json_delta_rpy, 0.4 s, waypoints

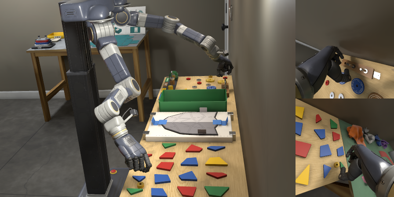R 300 -719 72, 0 0 -100, 81 -58 0, 24, tips 16 20 106, 17 74 108, 6 44 74, -10 40 66, -22 39 60. L 653 189 98, -1 0 -100, -72 -70 0, 24, tips 17 -19 106, 17 -74 108, 7 -44 74, -10 -41 66, -21 -39 60. Base. Camera 537 -1763 775, -16 91 -38, 99 14 -8

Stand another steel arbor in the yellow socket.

{"right": {"position": {"x": -0.4, "y": 0.8, "z": 0.6}, "thumb": {"thumb_x": 0.1, "thumb_y": -0.5, "thumb_z": 0.9}, "index": {"index_x": 0.0, "index_y": 0.1, "index_z": 0.1}, "middle": {"middle_x": 0.0, "middle_y": 0.0, "middle_z": 0.1}, "little": {"little_x": 0.2, "little_y": 0.0, "little_z": 0.1}}, "left": {"position": {"x": 1.2, "y": 0.4, "z": -3.8}, "rotation": {"roll": 0.0, "pitch": -0.4, "yaw": 0.0}, "grip": 0.24, "thumb": {"thumb_x": 0.0, "thumb_y": -2.0, "thumb_z": 0.0}, "index": {"index_x": 0.0, "index_y": 2.5, "index_z": 0.0}, "middle": {"middle_x": 0.0, "middle_y": 0.0, "middle_z": 0.1}, "ring": {"ring_x": -0.1, "ring_y": -0.1, "ring_z": -0.4}, "little": {"little_x": 0.4, "little_y": 0.0, "little_z": 0.0}}, "base": {"forward": 0.0, "left": 0.1, "turn_left": 0.0}}
